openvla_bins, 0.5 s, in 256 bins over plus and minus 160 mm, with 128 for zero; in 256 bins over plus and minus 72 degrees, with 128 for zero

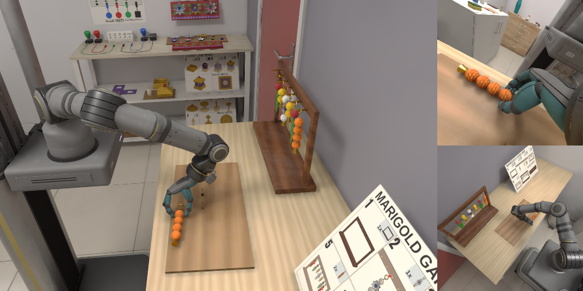R -113 195 952, 2 97 22, -100 1 2, 26, tips 13 20 104, 17 58 105, 3 59 105. Base. Camera 703, -2 -84 -55

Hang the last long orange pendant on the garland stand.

128 119 123 128 128 128 18 129 138 127 128 119 127 128 123 128 128 128 128
